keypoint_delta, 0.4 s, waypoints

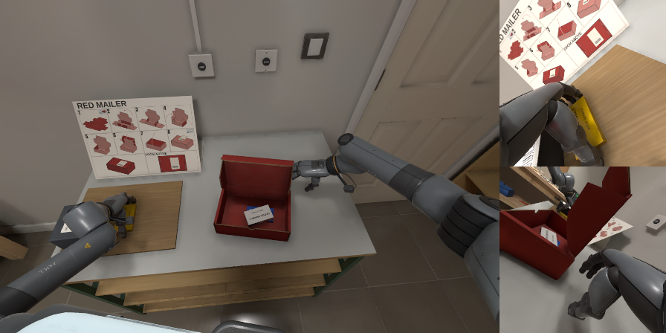R 176 660 468, -26 96 6, -94 -26 22, 62, tips 17 8 124, 27 86 125, 6 86 125, -16 86 121. L -422 693 355, -8 100 -1, 18 0 -98, 96, tips 17 17 120, 30 -111 121, 6 -112 122, -18 -112 118. Base. Head 9 50. Camera 1515, 0 76 64, 100 0 0

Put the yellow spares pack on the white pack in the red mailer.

R500500500504502499496499501t500500500i500500500m500500500r500500500 L500500500498500509502500491t500488504i500507503m500505503r501508503 B500500500 E500500
